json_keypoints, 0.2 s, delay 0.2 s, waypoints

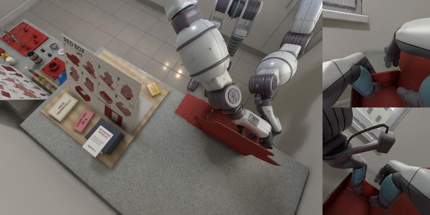R 748 249 954, 18 33 -92, 17 92 37, 49, tips 21 23 153, 30 93 154, 6 93 154. L 717 291 884, 60 -10 -79, -16 -99 0, 3, tips 22 -43 151, 26 -66 153, 5 -67 153. Base. Camera 1010 -28 1620, -33 -17 -93, -41 91 -2
{"right": {"points": [725.7, 208.3, 1065.4, 741.8, 216.7, 941.8, 753.5, 280.3, 967.1], "thumb": [21.1, 23.0, 152.8], "index": [29.7, 92.8, 154.4], "middle": [5.7, 92.9, 154.5]}, "left": {"points": [644.6, 303.5, 979.3, 714.8, 280.2, 884.1, 718.5, 302.5, 884.1], "thumb": [21.5, -43.4, 150.8], "index": [25.5, -66.2, 153.0], "middle": [4.9, -66.7, 152.6]}, "base": [0.0, 0.0, 0.000]}

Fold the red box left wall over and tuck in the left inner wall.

{"right": {"points": [727.8, 212.0, 1063.2, 745.4, 218.4, 939.7, 756.1, 282.7, 964.2], "thumb": [21.0, 22.8, 152.8], "middle": [5.7, 93.1, 154.5]}, "left": {"points": [645.4, 302.2, 969.4, 714.7, 279.9, 873.4, 717.9, 299.6, 873.3], "thumb": [25.7, -73.5, 137.6], "index": [29.1, -45.3, 143.3], "middle": [6.1, -56.9, 147.9]}, "base": [0.0, -0.2, 0.000]}
